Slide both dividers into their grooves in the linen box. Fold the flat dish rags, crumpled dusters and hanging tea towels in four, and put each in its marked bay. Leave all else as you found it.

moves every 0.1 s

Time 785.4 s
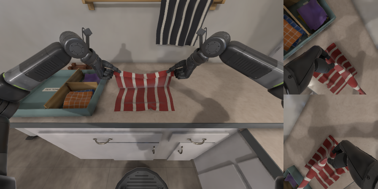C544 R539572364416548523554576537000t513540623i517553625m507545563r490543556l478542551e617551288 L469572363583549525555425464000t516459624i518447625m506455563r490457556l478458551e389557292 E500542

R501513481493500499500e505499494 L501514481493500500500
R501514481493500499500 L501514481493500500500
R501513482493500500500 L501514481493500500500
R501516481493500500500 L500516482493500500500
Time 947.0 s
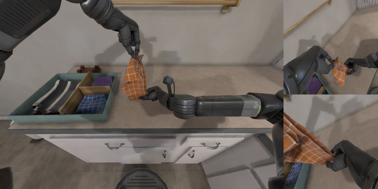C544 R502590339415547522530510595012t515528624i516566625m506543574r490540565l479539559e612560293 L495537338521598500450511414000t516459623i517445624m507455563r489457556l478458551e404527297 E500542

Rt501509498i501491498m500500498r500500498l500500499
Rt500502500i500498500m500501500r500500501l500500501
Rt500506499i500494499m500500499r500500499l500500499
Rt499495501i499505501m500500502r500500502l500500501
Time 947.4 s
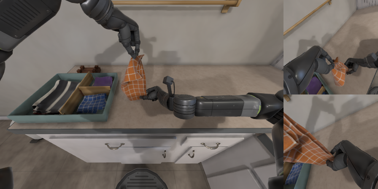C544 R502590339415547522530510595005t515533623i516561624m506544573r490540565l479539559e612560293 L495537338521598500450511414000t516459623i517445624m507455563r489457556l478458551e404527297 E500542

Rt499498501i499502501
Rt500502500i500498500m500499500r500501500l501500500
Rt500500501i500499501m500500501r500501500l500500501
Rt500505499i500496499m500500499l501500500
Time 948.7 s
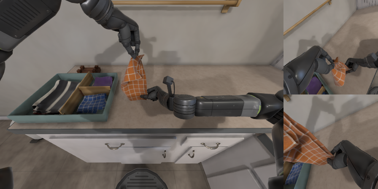C544 R502590339415547522531510595000t516540623i517555624m506544568r490540561l479540555e612560293 L495537338521598500450511414000t516459623i517445624m507455563r489457556l478458551e404527297 E500542

Rt501512496m500500497r500501497l500500498
Rt501513496i502487495m500500497l500500498
Rt501514495m500500497r500501498l500500498
Rm500501498r499501498l500501498
Rm500501498
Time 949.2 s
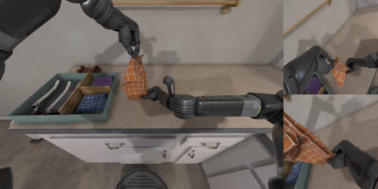C544 R502590339415547522531510595000t515539623i516554624m507544564r490541557l479540552e612560293 L495537338521598500450511414000t516459623i517445624m507455563r489457556l478458551e404527297 E500542

Rr499501499
Rr500502499l500501500
hold
hold
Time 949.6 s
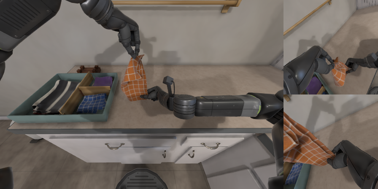C544 R502590339415547522531510595000t515539623i516554624m507545563r490543556l478542551e612560293 L495537338521598500450511414000t516459623i517445624m507455563r489457556l478458551e404527297 E500542

hold
hold
R500499498
hold
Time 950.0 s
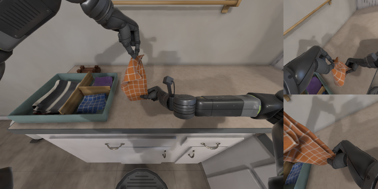C544 R502590339415547522530510595000t515539623i517553624m507545563r490543556l478542551e612560293 L495537338521598500450511414000t516459623i517445624m507455563r489457556l478458551e404527297 E500542

Ri502487495
hold
hold
Rt502515495
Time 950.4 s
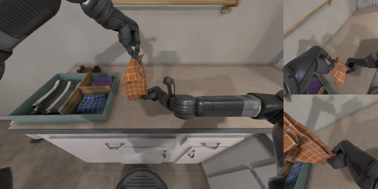C544 R502590338415547522530510595000t514539623i517553624m507545563r490543556l478542551e612560293 L495537338521598500450511414000t516459623i517445624m507455563r489457556l478458551e404527297 E500542

hold
hold
Rt503515494i503486494
hold
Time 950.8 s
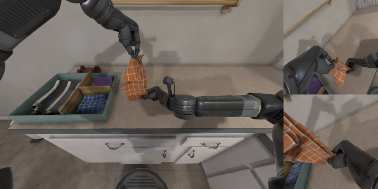C544 R502590338415547522531510595000t514539624i517553625m507545562r490543556l478542551e612560293 L494537338521598500450511414000t516459623i517445624m507455563r489457556l478458551e404527297 E500542

hold
hold
hold
hold
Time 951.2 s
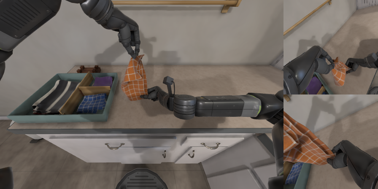C544 R502590338415547522531510595000t515539624i519553625m507545562r490543556l478542551e612560293 L495537338521598500450511414000t516459623i517445624m507455563r489457556l478458551e404527297 E500542

R504497501501499499500 L501499498
R509496503501497497500 L503499497500500501500
R515494506501495496500 L506499495
R519494508502493495500 L509500495499500501500
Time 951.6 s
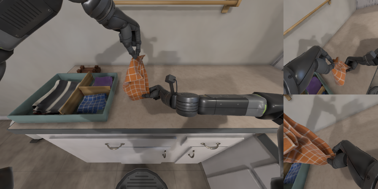C544 R505589340416550520528509596000t515539623i519553625m507545562r490543556l478542551e615558290 L496537337520598500450510414000t516459623i517445624m507455563r489457556l478458551e405527297 E500542

R523493510502492494500 L510501494499500501500
R525492511502491493500 L511501494
R526491511502491492500 L510502493500499501500
R526490511503491492500e511475482 L510502493500499501500e505498502
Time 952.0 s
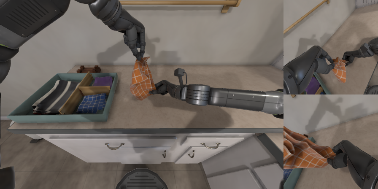C544 R513587343418556513519505598000t515540623i519553625m507545562r490543556l478542551e621552283 L499538336519598499450509414000t516459623i517445624m507455563r489457556l478458551e408525298 E500542

R525490511503491492500 L510502493500499502500e509493501
R524490511503490492500 L511503493e509493501
R525491510503490492500 L511504493
R525491511503490492500 L511505493499500501500
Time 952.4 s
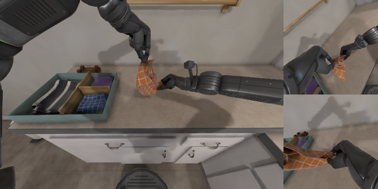C544 R525584348424565504505499600000t515540623i519553625m507545562r490543556l478542551e624542277 L504540333517599499451508413000t516459623i517445624m507455563r489457556l478458551e411523299 E500542

R526490511503490491500e502487491 L511506493
R525490512503490491500e504498493 L512507493499500502500
R524490510503489491500 L512509493
R524491508503489491500 L512509493500499501500
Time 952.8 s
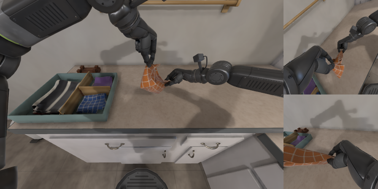C544 R534581352430572498493496600000t515540623i519553625m507545562r490543556l478542551e625539274 L508542331515599498451506413000t516459623i517445624m507455563r489457556l478458551e415522300 E500542

R523490507503489491500 L512510493500499501500
R522490507503489491500 L511510493500499501500
R520489507503489491500 L511512492499500502500
R520489506503489491500 L511513492
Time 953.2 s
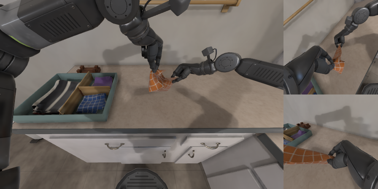C544 R545578356441580491476494597000t514540623i519553625m507545562r490543556l478542551e626542274 L513547329513599498452504412000t516459623i517445624m507455563r489457556l478458551e419522302 E500542

R519489505503489491500 L511514493
R519489505503489491500 L511515493500499501500
R517490504503489491500 L511516493
R516491502503489491500 L512516493500499502500
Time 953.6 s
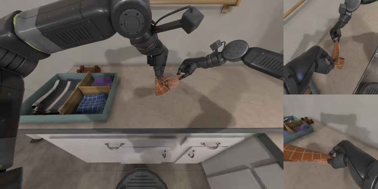C544 R553574358453587486462494592000t514540623i519553625m507545562r490543556l478542551e624542275 L518553326511599497452503412000t516459623i517445624m507455563r489457556l478458551e423523303 E500542

R515491500503489491500e495492505 L512517493
R514491499503489491500e495492505 L512517493499500501500
R513491499503490491500 L511518492499500501500
R511492499503490491500 L511519492
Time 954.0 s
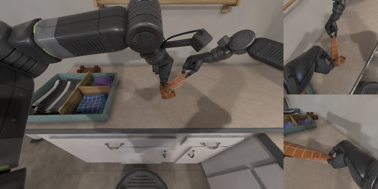C544 R559572358465592484448496585000t514540623i519553625m507545562r490543556l478542551e623540277 L523560324510599496453501412000t516459623i517445624m507455563r489457556l478458551e428524305 E500542

R510493498503490491500 L511520493500499501500e513503504
R509494498502490492500 L510519494500499501500e513501503
R507495498502492494500 L508515495
R505495498501494495500 L505511496500500501500
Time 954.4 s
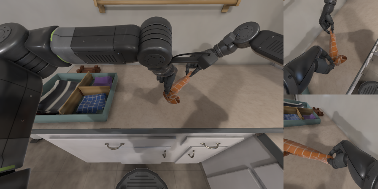C544 R563570358477596483437499578000t514540623i519553625m507545562r490543556l478542551e621538278 L527568322508600496454500411000t516459623i517445624m507455563r489457556l478458551e432525307 E500542

L502506497
hold
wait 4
R498499499
hold
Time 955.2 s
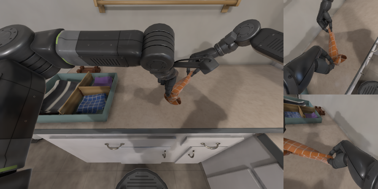C544 R564570358480597483435500576000t514540623i519553625m507545562r490543556l478542551e621538279 L528570322507600496453500412000t516459623i517445624m507455563r489457556l478458551e433526307 E500542

hold
hold
hold
L499499498500503500500
L499499499500506500500
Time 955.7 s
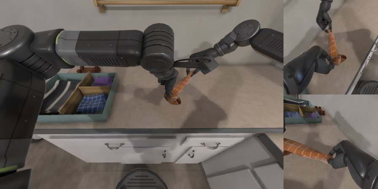C544 R564570358480597483435500576000t514540623i519553625m507545562r490543556l478542551e621538279 L528570322507600496452500412000t516459623i517445624m507455563r489457556l478458551e433526307 E500542

R499499499501499500500 L499500499501509500500
R499500499 L499500500501511500500
R499500499500498500500 L499501499501514501500
R499500499 L500500499501515501500
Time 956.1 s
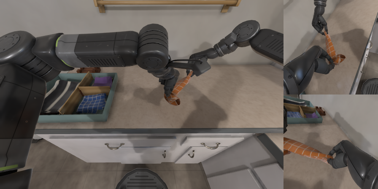C544 R564570358480597483434500575000t514540623i519553625m507545562r490543556l478542551e621538279 L528570322505600496438500421000t516459623i517445624m507455563r489457556l478458551e431529308 E500542

R498500499500498500500 L500500499501516501500
L499500499501515500500
R499500498 L499501499501515500500
R499500498500499500500 L499501499502515500500
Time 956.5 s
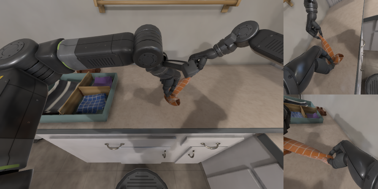C544 R564571358480597483433500574000t514540623i519553625m507545562r490543556l478542551e621538279 L528571322504600496423501436000t516459623i517445624m507455563r489457556l478458551e429533309 E500542

R499501499500498500500 L500500499502516501500
R499501499500498500500 L500500499501516501500
R499500499500498500500 L500501500501516501500
R498500499 L499501499501516500500e500508502
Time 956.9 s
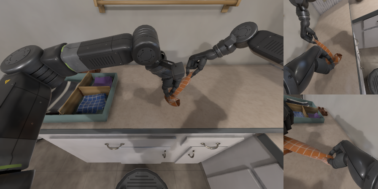C544 R564571358481597482431500572000t514540623i519553625m507545562r490543556l478542551e620539280 L529572322502600498411500454000t516459623i517445624m507455563r489457556l478458551e428537310 E500542

R498500499501498500500 L499500499501515500500
L499500499501515500500
L499500499501515500500
R499500499500499500500 L499501499501514501500
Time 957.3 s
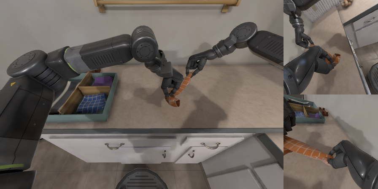C544 R564572358481597483430499571000t514540623i519553625m507545562r490543556l478542551e620539280 L529572322501600499404501472000t516459623i517445624m507455563r489457556l478458551e428540311 E500542

L499500499501511501500
L500499499501508500500
R498499498500499499500
L499499499500502500500
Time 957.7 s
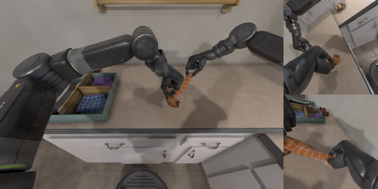C544 R564572358482597482429500570000t514540623i519553625m507545562r490543556l478542551e620539280 L529572322501600499402500482000t516459623i517445624m507455563r489457556l478458551e429542311 E500542

hold
hold
hold
hold
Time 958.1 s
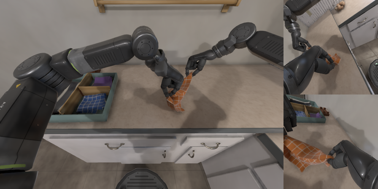C544 R564572357482597482429500570000t514540623i519553625m507545562r490543556l478542551e620539280 L529572322500600499402500482000t516459623i517445624m507455563r489457556l478458551e429542311 E500542

hold
hold
hold
hold
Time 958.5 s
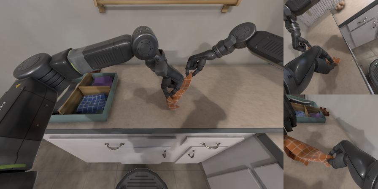C544 R564572357482597482429500570000t514540623i519553625m507545562r490543556l478542551e620539280 L529572322500600499402500482000t516459623i517445624m507455563r489457556l478458551e429542311 E500542

hold
hold
hold
hold
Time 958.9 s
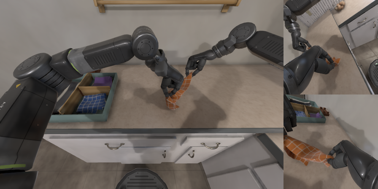C544 R564572357482597482429500570000t514540623i519553625m507545562r490543556l478542551e620539280 L529572322500600499402500482000t516459623i517445624m507455563r489457556l478458551e429542311 E500542

hold
hold
hold
hold
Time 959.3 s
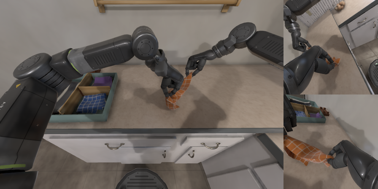C544 R564572357482597482429500570000t514540623i519553625m507545562r490543556l478542551e620539280 L529572322500600499402500482000t516459623i517445624m507455563r489457556l478458551e429542311 E500542

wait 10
R499496499
R499493499501500499500 L499499499501500499500
R499489499503500498500 L498499499501500498500
R498487498504500497500 L498499498501500497500
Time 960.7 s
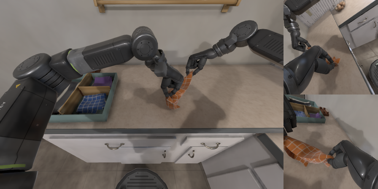C544 R564570358483597483429500570000t514540623i519553625m507545562r490543556l478542551e620539280 L529572322501600500402501482000t516459623i517445624m507455563r489457556l478458551e429542311 E500542

R498486498504500496500 L498499498501500497500
R498485498504500495500 L498499499501500497500
R498484498504500496500 L498499499500500497500
R498484498504500496500e498489497 L499499499500500497500
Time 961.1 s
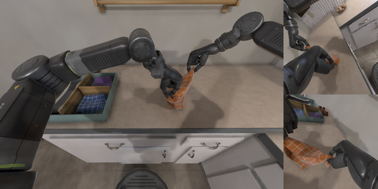C544 R564566358488599488429500570000t514540623i519553625m507545562r490543556l478542551e620536279 L529572322505600501402505482000t516459623i517445624m507455563r489457556l478458551e427544311 E500542

R498485498504500496500 L499499499501500497500
R498484498504500495500 L499499499501500497500
R498484497504500496500 L498498499501500496500
R498484498504500496500 L498499498501500496500
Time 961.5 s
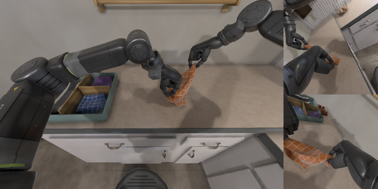C544 R564559357494600494429500570000t514540623i519553625m507545562r490543556l478542551e619532278 L529572322509600502402509482000t516459623i517445624m507455563r489457556l478458551e425545311 E500542

R498485498504500496500
R498486498504500496500 L498499499500500498500
R498488498503500497500 L499499499500500498500
R499491498502500498500 L499499499501500498500
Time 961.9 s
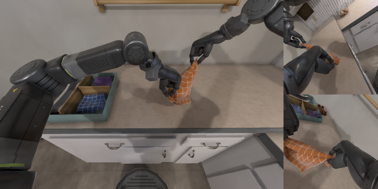C544 R564554357498600499429500570000t514540623i519553625m507545562r490543556l478542551e619530278 L529572322513599502402513482000t516459623i517445624m507455563r489457556l478458551e424547311 E500542

R499495499
hold
hold
hold
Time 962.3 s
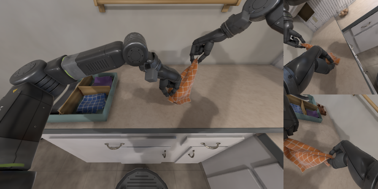C544 R564554357499600500429500570000t514540623i519553625m507545562r490543556l478542551e618529278 L529572322513599503403514482000t516459623i517445624m507455563r489457556l478458551e423547311 E500542

hold
hold
hold
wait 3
R498498498501500499500 L500499500
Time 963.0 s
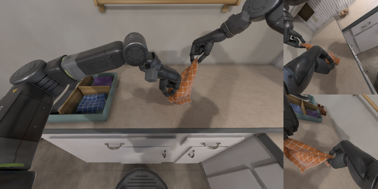C544 R564554357499600500429500570000t514540623i519553625m507545562r490543556l478542551e618529278 L529572322513599503403514482000t516459623i517445624m507455563r489457556l478458551e423547311 E500542

L501500500i502511496
R497497498502500498500 L503501501t500489496
R496496498503500497500 L503501502500499501500i501510496
R495495497503500496500 L503500502t500493498i501506498m500500502r500501502l500501501e507496501
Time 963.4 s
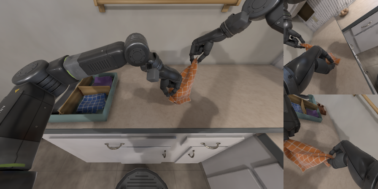C544 R563553357501600501429500570000t514540623i519553625m507545562r490543556l478542551e618529277 L530572323513599503403514482000t517460623i517446624m507455563r489457556l478458551e425547311 E500542

R495495497503500496500 L503500502500499501500t499502500i499499500m500501504r500500504l501501502e504494500
R495495497504500496500 L502500502t499509501i499492501m500503508r500502505l501502507e503496500
R496496497504500496500 L501501502500499501500i499493501m500501508r500502507e505498501
R496496497504500496500 L501501502t499511501i499490501
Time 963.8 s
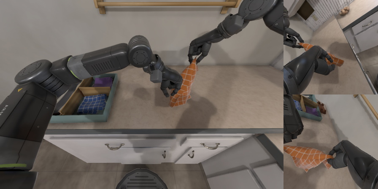C544 R562553357507600507429500570000t514540623i519553625m507545562r490543556l478542551e618527277 L531574325512599503403512481002t515466624i516440625m507457570r490459562l479460557e426546312 E500542

R495495497504500496500 Lt499505501i499496501m500499503l500501502
R494492497505500496500 L500498501500499500500t500506500i499494500m500500502r500500502l500500501
R494494496505500496500 L499499500499498500500t500503500i499497500l500500501
R495494496505500495500 Lt500505500i500495500
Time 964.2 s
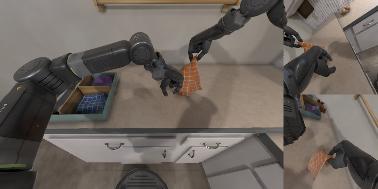C544 R561550356512598512429500570000t514540623i519553625m507545562r490543556l478542551e618526276 L532573325511599502403511479013t515473624i515433625m507456574r490460566l478461559e427545311 E500542

R495494496505500495500 L498499499498497500500t500502500i500498500
R495493497505500494500 L496498499497495500500t500505500i500496500
R494493496505500494500 L493498499496492500500t500502500i500498500
R494491496506500494500e498491496 L490498499495488500500t500505500i500495500
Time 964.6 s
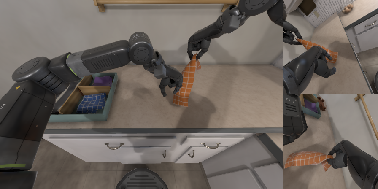C544 R560548355519596519429500570000t514540623i519553625m507545562r490543556l478542551e617524275 L531573325511599499404510473019t515477624i515429625m507456574r490460566l478461559e426545311 E500542

R494491496507500494500 L487498498494485500500t500502500i500497500
R494491496507500493500 L486497498493483500500t501505500i500496500
R494492495507500493500 L486497498492482500500t501503500
R494492496506500494500 L487497498492481500500t500504500i500496500
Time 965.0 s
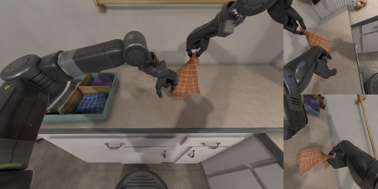C544 R558545355527592527429500570000t514540623i519553625m507545562r490543556l478542551e617521274 L526572325512599492413507452025t515481624i515425625m507456574r490460566l478461559e422542310 E500542

R494492497506500494500 L487498499492481500500i500498500
R494493497506500494500 L489498498493482500500t500504500i500496500
R495493496506500494500 L490498499494483500500
R496494496505500495500 L493498498494484499500
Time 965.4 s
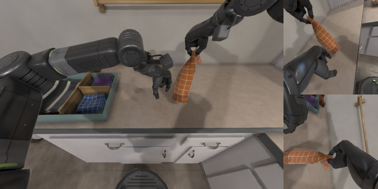C544 R557542354534587535429500570000t514540623i519553625m507545562r490543556l478542551e616519273 L522572324515598486427501432031t515485624i515421625m507456574r490460566l478461559e419539308 E500542

R496494497504500495500 L495500499495485498500
R496495497504500496500 L495501499495486497500e495495497
R496495497504500496500 L495501499495486496500
R496496497504500496500 L495501499496485494500
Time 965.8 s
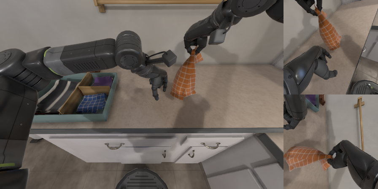C544 R556541354539583539429500570000t514540623i519553625m507545562r490543556l478542551e615517273 L521572324521596482442498419032t515486624i515421625m507456574r490460566l478461559e418538307 E500542

R496496497504500496500 L495501499496485493500
R496496497504500496500 L495502499496486492500
R496496497504500496500 L495502499496486492500
R496496497504500496500 L495503498497486491500
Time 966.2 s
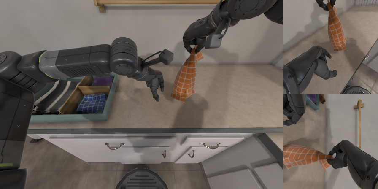C544 R555539353544579544429500570000t514540623i519553625m507545562r490543556l478542551e615516273 L520573324535592483459499409032t515486624i515421625m507456574r490460566l478461559e414540306 E500542

R497496497503500497500 L496503498497486491500
R497496497503500497500 L496504498497486490500
R497497497503500497500 L497503498498486491500
R497497498503500497500 L497503498499486491500
